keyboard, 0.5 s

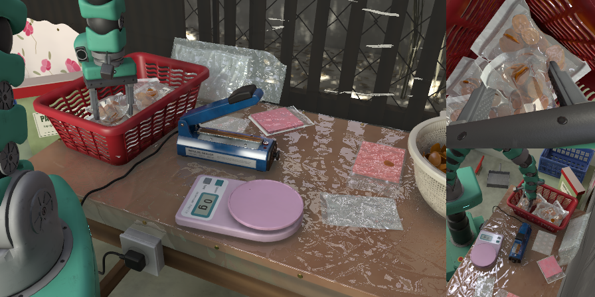R -262 483 908, -6 100 -3, -91 -7 -41, 66. Camera 584, -1 54 84, 100 1 0

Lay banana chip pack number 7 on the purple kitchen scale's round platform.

> r10 x9
